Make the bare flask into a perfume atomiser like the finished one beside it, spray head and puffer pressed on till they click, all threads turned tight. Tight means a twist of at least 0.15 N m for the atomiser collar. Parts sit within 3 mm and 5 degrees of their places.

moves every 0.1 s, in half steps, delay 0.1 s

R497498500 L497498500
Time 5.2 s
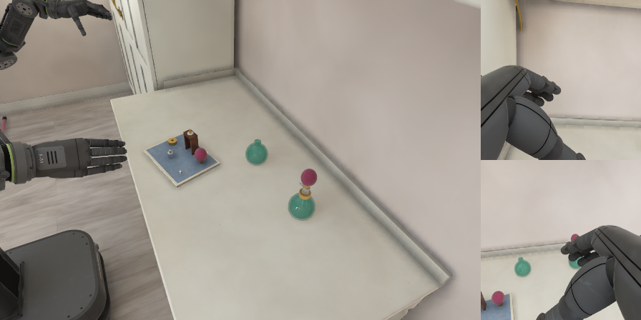C542 R433594361513564575598479501081t513490603i518589604m503590605r489590602l476588586e356618291 L385581498573556461436537433081t513510603i518411604m503411605r489410602l476412586e281614512

B502497500
B507489500
B513479500
B520468501
B526458501
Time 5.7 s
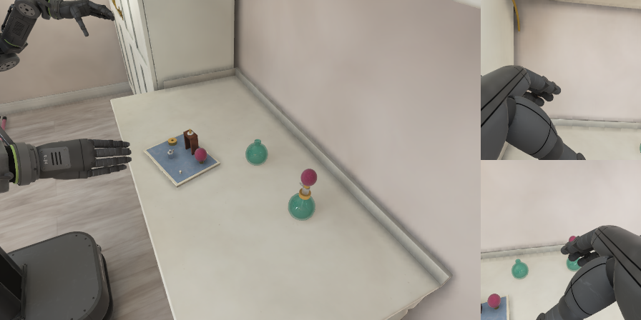C542 R437594358514564575598478501081t513490603i518589604m503590605r489590602l476588586e360618289 L389581496573556461436537433081t513510603i518411604m503411605r489410602l476412586e285614510

B531450501
B534446500
B536443500
B536442501
B535444501
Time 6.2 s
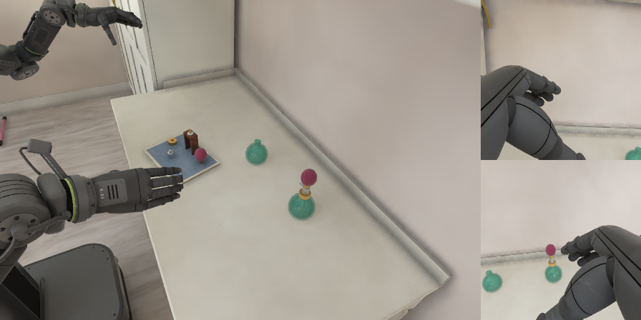C542 R465594342513564575598479501081t513490603i518589604m503590605r489590602l476588586e386618274 L417581479573557461436537433081t513510603i518411604m503411605r489410602l476412586e310614495

B533449501
B529455500
B524462500
B517472500
B510483501
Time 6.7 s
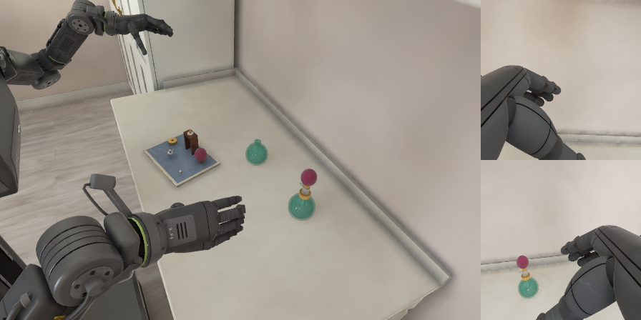C542 R490595328513564576598479501081t513490603i518589604m503590605r489590602l476588586e411618259 L441581465573557462436537433081t513510603i518411604m503411605r489410602l476412586e335614480

hold
hold
hold
R500500500
hold
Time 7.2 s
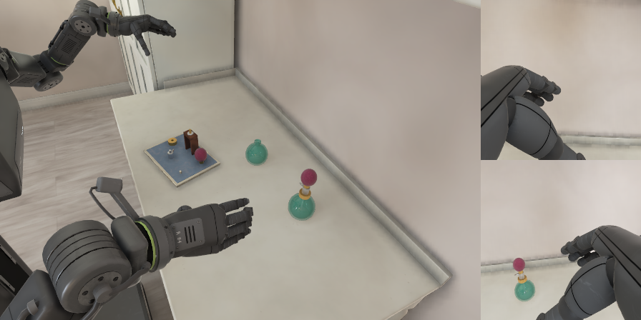C542 R491594327513564575598479501081t513490603i518589604m503590605r489590602l476588586e416618257 L442581464573556462436537433081t513510603i518411604m503411605r489410602l476412586e339614477

hold
hold
hold
hold
hold
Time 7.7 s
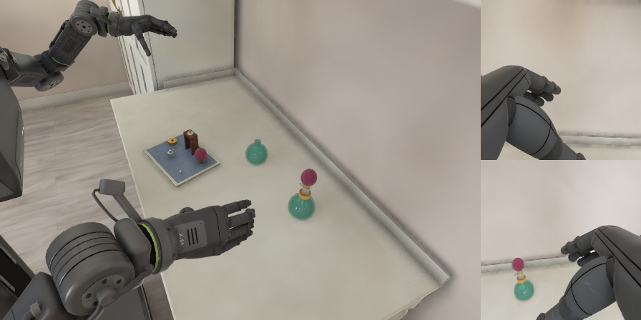C542 R492594326513564576598479501081t513490603i518589604m503590605r489590602l476588586e416618257 L443581464573557462436537433081t513510603i518411604m503411605r489410602l476412586e339614477

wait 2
Li499500500m500508500r500503501
Li497500500m500529494r500520500l501510505
Li496500500m501547476r501549484l504536503
Li496500500m502543464r502551463l506553484
Lm502524467r502534457l505544462
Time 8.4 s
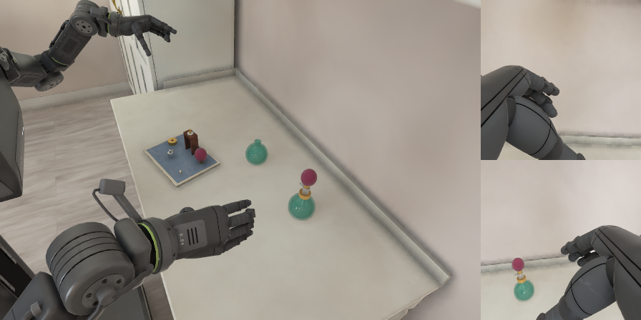C542 R492594327513564576598479501081t513490603i518589604m503590605r489590602l476588586e416618257 L443581464573557462436537433073t513510603i515411604m503439599r490433602l478424591e339614477

Ll502520462
Lm500502492r501502489l501503480
Lm500501495r500500498l500498494
R499504506 Lr500500496l500499497
R506516528501498502500 Lm500500498
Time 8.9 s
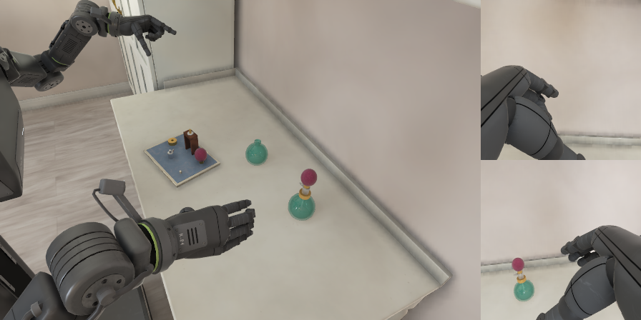C542 R492594327513564576598479501081t513490603i518589604m503590605r489590602l476588586e416618257 L443581464573557462436537433060t513511603i513412604m505464564r492467559l482467552e339614477

R515532554502496503500
R524548582505492506500
R529560598506490508500
R532568609506490508500
R533570613508490507500
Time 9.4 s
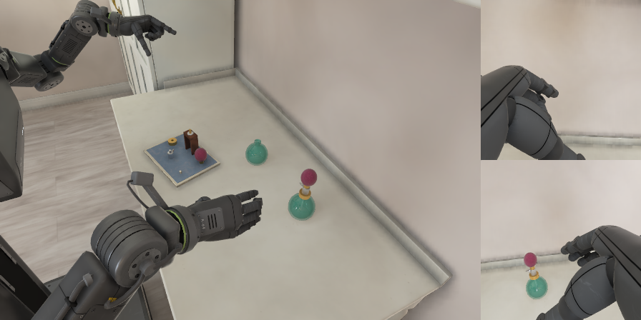C542 R496603340507563578598483505081t513490603i518589604m503590605r489590602l476588586e422616257 L443581464573557462436537433060t513511603i513412604m505464563r492467556l482467550e339614477

R533570613508490507500
R533570613508490507500
R533570613507490510500
R532570616507490510500
R534570617506490508500
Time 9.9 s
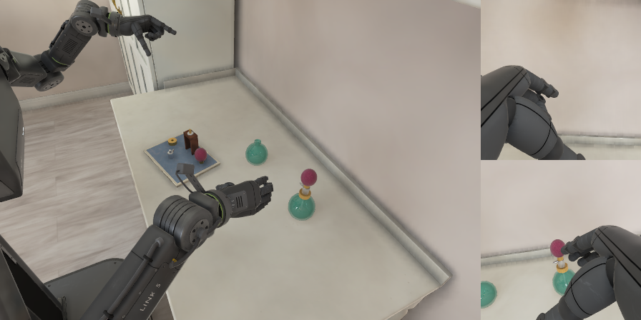C542 R503618364498559581599488512081t513490603i518589604m503590605r489590602l476588586e437618267 L443581464573557462436537433060t513511603i513412604m505464563r492467556l482467550e339614477

R532570619508490507500
R532568619508490507500
R534568617506490508500
R534570617506490508500
R534570617506492508500
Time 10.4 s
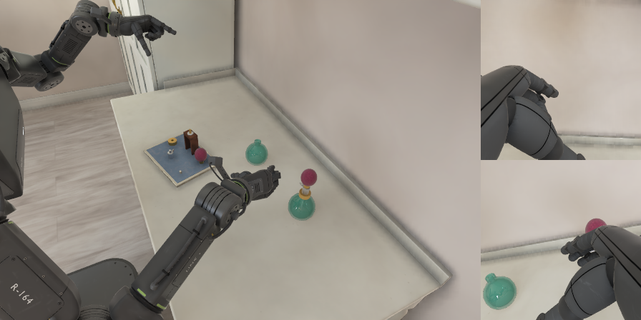C542 R510632388488554583598493519081t513490603i518589604m503590605r489590602l476588586e446629289 L443581464573557462436537433060t513511603i513412604m505464563r492467556l482467550e339614477

R532570616506492508500
R534570615506492508500
R534568612506490508500
R531564604506492505500
R524550585505494504500
